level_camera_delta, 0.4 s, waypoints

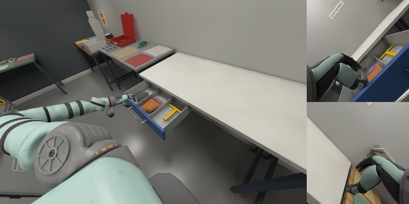R 499 370 49, 40 85 35, 64 -53 56, 52, tips 13 7 104, 17 71 105, 4 71 105. L -208 472 459, 35 89 28, -70 45 -56, 37, tips 13 -14 105, 18 -63 105, 4 -65 105. Base. Head 50 40. Camera 1324, -10 72 69, 99 13 0

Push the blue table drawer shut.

R500500500500500500501t500500500i500499500m500500500 L485507484509498488493t500494499i500505499m500502500 B500500500
